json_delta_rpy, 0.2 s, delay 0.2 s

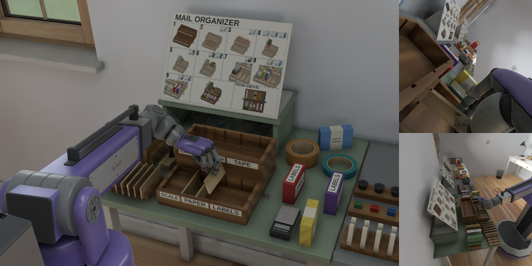R 586 -96 895, -9 -37 -93, 10 -93 36, 2, tips 15 39 122, 23 56 121, 6 56 123, -8 30 66, -17 31 58. Base. Camera -531 -626 1822, 75 38 -54, 41 -91 -7

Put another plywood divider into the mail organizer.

{"arm": {"position": {"x": 0.0, "y": -0.2, "z": -0.6}, "grip": 0.00}}
